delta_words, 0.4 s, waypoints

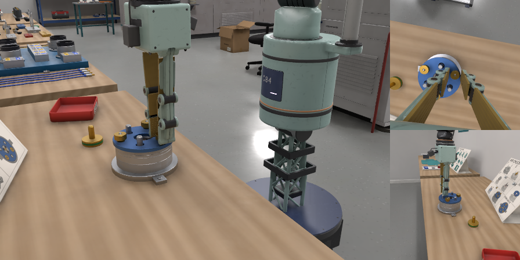R -70 283 719, 0 100 0, 50 0 -87, 33. Camera 1231, 0 37 93, 100 1 0

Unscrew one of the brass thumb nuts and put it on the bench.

R right 0 cw 15 close 1
